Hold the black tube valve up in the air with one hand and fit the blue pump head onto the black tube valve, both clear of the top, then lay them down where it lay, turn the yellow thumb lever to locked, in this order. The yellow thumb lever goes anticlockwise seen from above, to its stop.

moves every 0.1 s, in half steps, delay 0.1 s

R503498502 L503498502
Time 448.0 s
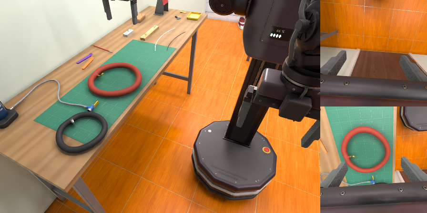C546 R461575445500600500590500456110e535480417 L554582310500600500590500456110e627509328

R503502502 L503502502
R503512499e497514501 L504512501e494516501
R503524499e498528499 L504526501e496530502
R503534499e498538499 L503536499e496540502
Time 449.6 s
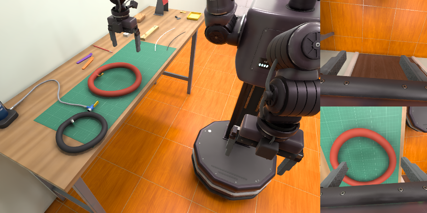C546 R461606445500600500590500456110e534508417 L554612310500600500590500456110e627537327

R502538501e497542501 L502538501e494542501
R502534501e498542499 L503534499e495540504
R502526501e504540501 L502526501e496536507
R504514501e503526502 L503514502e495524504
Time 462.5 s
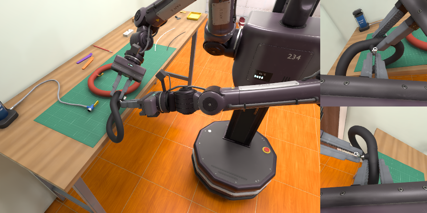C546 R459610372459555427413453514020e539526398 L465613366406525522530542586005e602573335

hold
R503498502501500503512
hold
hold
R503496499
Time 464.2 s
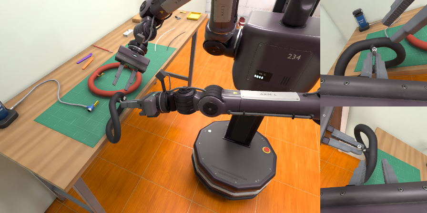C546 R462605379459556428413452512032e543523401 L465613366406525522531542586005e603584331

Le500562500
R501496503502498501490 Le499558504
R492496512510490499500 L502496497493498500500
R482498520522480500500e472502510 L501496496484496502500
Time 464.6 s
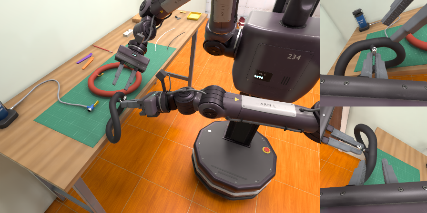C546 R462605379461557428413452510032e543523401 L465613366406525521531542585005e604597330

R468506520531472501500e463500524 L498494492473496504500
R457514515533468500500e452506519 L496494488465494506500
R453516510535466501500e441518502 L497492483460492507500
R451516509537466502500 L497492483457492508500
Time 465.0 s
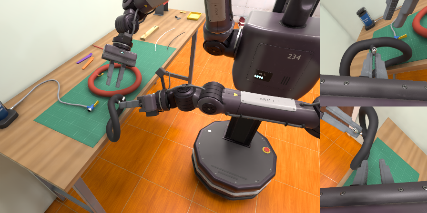C546 R454608383476573436414453479022e535524405 L464613364404526512525561575005e603593330

R453516510538466501500e442526498 L497490483457494508500
R451516513538468501500e442524512 L498488484457494508500
R450514515535468501500e441528509 L498488484457492508500
R450512515535466501500e438536503 L497490483458492509500e488484514
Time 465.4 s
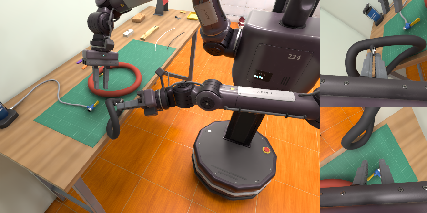C546 R442612385490589455424464446022e523529405 L463611360402522499518584551005e602586332

R451514513538466501500e440538508 L497490483460492507500
R451514513538466501500e442542512 L498492484462494506500
R450510515535466501500 L499490490472496506500
R450514515534468503500 L502494494483496503500e493504507
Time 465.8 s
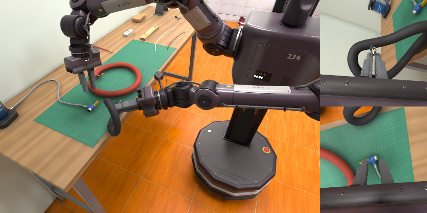C546 R430615388499598480443483420022e510537407 L462609356402515489511596525005e600582334

R459526511528474501500 L504496498492498502500
R473534509521482501500 L503498499
R487534506511490502500
R498526503
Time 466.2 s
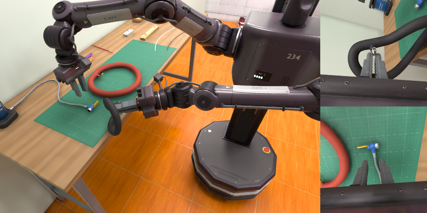C546 R422622390500600499458499409022e500547407 L461609356402513487510597520005e600582335

R503512502502500501500
R504502501
hold
hold
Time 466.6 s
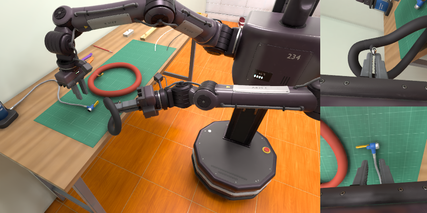C546 R421624390500600500458500409022e499550405 L461609356402513487510597520005e600582335

hold
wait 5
R504508501500498500500
R503518499500496500500
R502532501500496500500
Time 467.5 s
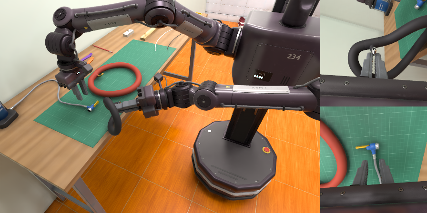C546 R421626390500600500459500409022e499550405 L461609356402513487510597520005e600582335

R502544501499494502500
R504544501500494500500
R506538499500496500500
R503530499
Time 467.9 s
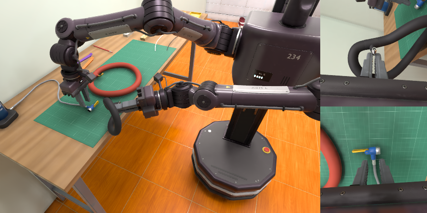C546 R421635390500600500463500407022e498554401 L461609356402513487510597520005e600582335

R503522502
R504514501
R504508501
R504504501
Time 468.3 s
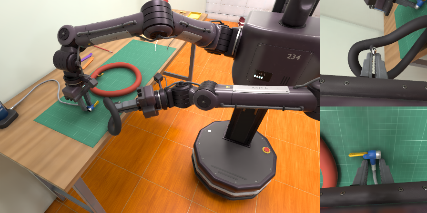C546 R421640390500600500463500407022e498557399 L461609356402513487510597520005e600582335

hold
hold
R503498502500500500478
hold
hold
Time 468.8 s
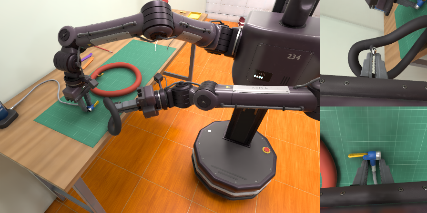C546 R421641390500600500463500407022e498557398 L461609356402513487510597520005e600582335

hold
hold
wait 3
R504488501 L504494501
R509476501 L503490502
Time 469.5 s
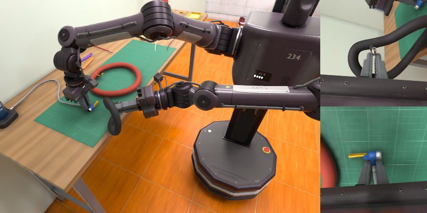C546 R421641390500600500463500407010e498557398 L461609356402513487510597520005e600582335

R517460499503502499500 L502484501
R527448496506502499500 L502480501
R540438493509504497500 L502478501
R553434492514506497500 L502478501
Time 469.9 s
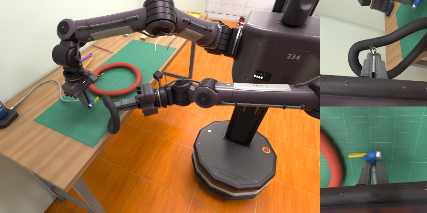C546 R424633389500600502462502407010e501553398 L461606356402513487510597520005e600580335

R560432489517508497500e541456496 L502482501
R564432487519510493500e538454508 L503488502
R565432485519510493500e533460512 L503492502
R564434487520508494500
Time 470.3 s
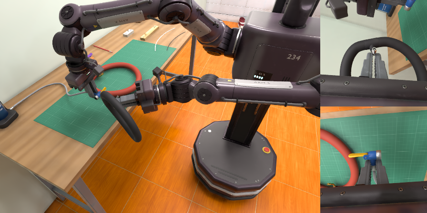C546 R436619387504599514457514411010e511543396 L461603356402513487510597520005e600579335

R563438484518508495500
R559444479512506496500
R555458474509504497500
R552468472
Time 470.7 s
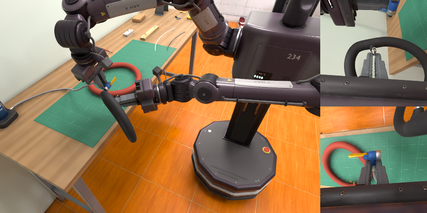C546 R449605382508596526453526416010e518535399 L461603356402513487510597520005e600579335

R546476470
R542484472
R535490475
R530494479
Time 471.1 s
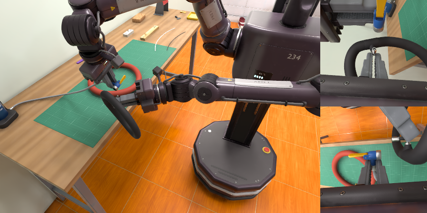C546 R459600376509596528452529417010e524531400 L461603356402513487510597520005e600579335

R522498485
R514500493
hold
R504498501
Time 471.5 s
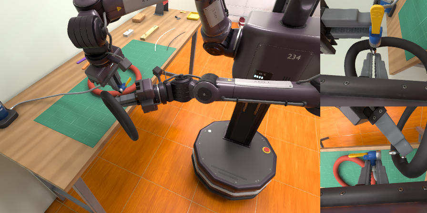C546 R463600372509596528452529417010e526530400 L461603356402513487510597520005e600579335

hold
hold
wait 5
R504498501
R502498497
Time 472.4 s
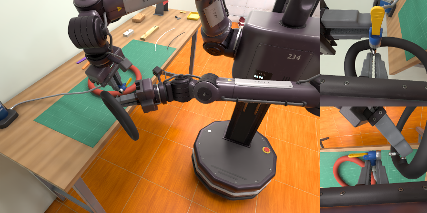C546 R463600372509596528452529417010e526529400 L461603356402513487510597520005e600579335

R500498493
R499500494
R499502494
R499502494
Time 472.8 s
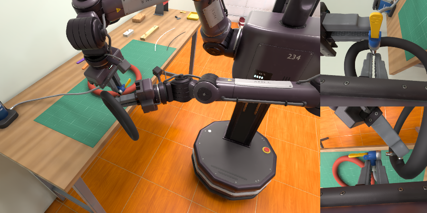C546 R463600371510596528452529417010e525530400 L461603356402513487510597520005e600579335

R499500494
R500500493
R500500493
R499500494
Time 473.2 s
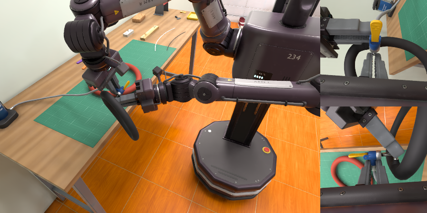C546 R462601369510596528452529417010e524531400 L461603356402513487510597520005e600579335

R499500494
hold
hold
hold
R501500498
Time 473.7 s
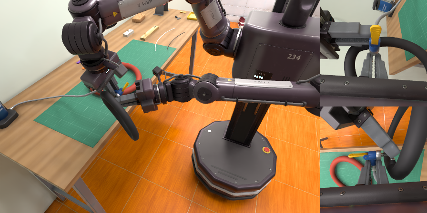C546 R461601368509596528452529417010e522532400 L461603356402513487510597520005e600579335

R499500494
R497502493
R497502493
R499500494 L504496505
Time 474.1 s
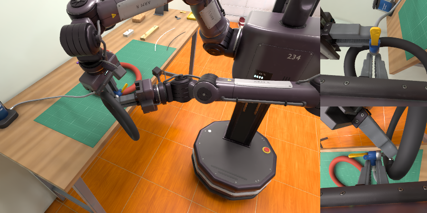C546 R460601367510596528453529417010e521532400 L461603355402513486510597520005e600579336

hold
hold
hold
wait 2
R506498506
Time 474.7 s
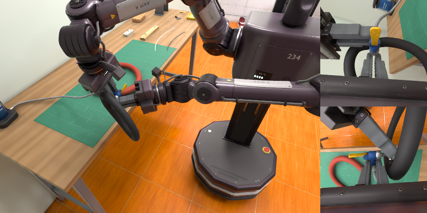C546 R460601366510595528453530417010e520533400 L460603355402513486510597520005e600579336

R510494511
R509494508
hold
R503498502
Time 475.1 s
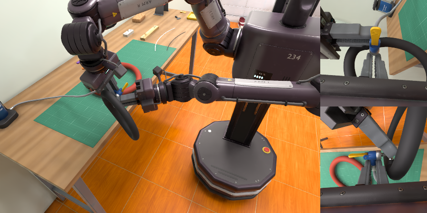C546 R461601368509596528452529417010e522532400 L461602356402512487510597520005e600579335

hold
hold
hold
R504498501
R503498499500500500510
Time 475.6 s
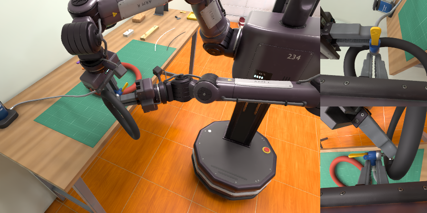C546 R461601368509596528452529417010e522532400 L461602356402513487510597520005e600579335

R503500499
hold
hold
hold
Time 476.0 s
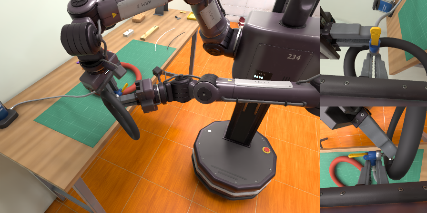C546 R461601367510596528452529417016e522532400 L461603356402513487510597520005e600579335

hold
R503496499
R502486497
R502476494
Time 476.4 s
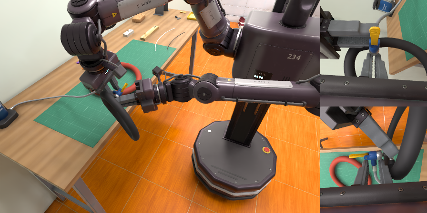C546 R461601367510596528452529417019e522532400 L461602356402513486510597520005e600579336

R500464493e489498517
R498456492496502502500e510488514
R501458496491506503515e522480514 L505500503503502499500
R503468502483512503500e517480525 L505500503508502498500
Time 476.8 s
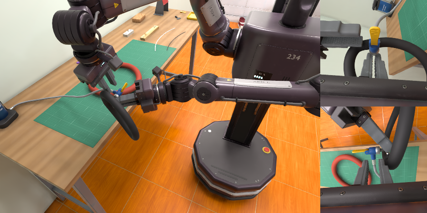C546 R460593365509596526451527417020e522530404 L461603356402513487510597520005e600579336

R504482512475520505500 L503506507518502498500
R502498523466526509500 L501512513529504495500
R501504527460530510500 L503516517538508494500
R504504527458532509500e536478533 L505516518542508494500
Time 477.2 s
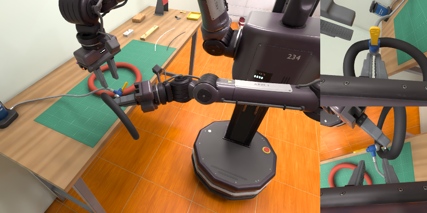C546 R460591368507600503436507423034e529524412 L461605358402518493514592537005e600582335

R505504525460532510500e538484515 L505516518544508495500
R505506525460530510500e541488507 L504518519544508495500
R505510525458530509500e539490499 L504518519545508493500
R508514524460530507500e535494490 L504516519545508493500
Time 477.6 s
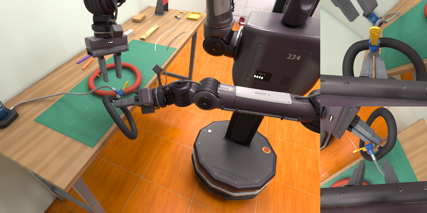C546 R460593374497596471420480443034e539519417 L461610362403523506521574564005e601590333

R508516524461532508500e533498483 L502516518542508494500
R509518523460532510500e526502479 L503514517539508495500
R509518523458530509500e517504478 L505510515535506494500
R508516524460530510500e505506477 L504508512525504498500
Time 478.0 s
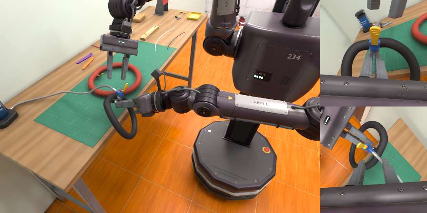C546 R462597379481582446412461473034e548518414 L461613366405524519529549582005e601598333

R506516523461530508500e495508475 L502504508514504500500
R505516518464528508500e484508477 L502500504506502499500
R499520509470524506500e473508482
R493524496480516506500e465514477
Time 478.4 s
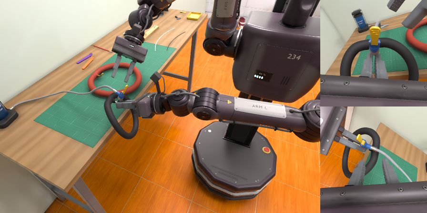C546 R462601383463562431412453505034e548519409 L461615367406524523531540586005e601601334

R490522486489508502500e465516473
R490516482
R495508485
R501502496
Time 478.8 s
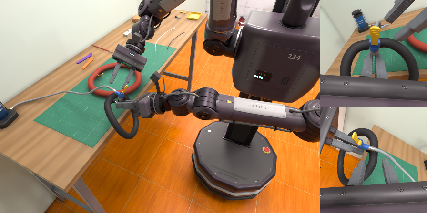C546 R459606380458556429413452513034e542522405 L461615367406524523531540586005e601601334

R503498499499500502500
hold
hold
hold
R503498502
